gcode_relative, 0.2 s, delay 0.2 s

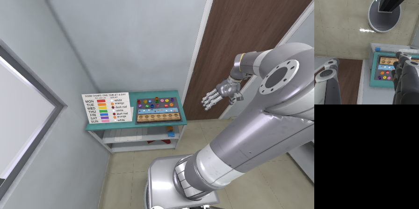R 424 -294 408, 1 0 -100, 0 100 0, 152, tips 0 -92 176, 30 90 178, 0 90 178, -30 90 178. Base. Camera 11 149 921, 65 -6 -75, -10 -100 0

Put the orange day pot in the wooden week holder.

M100 (base) 41.3 0.0 0.0
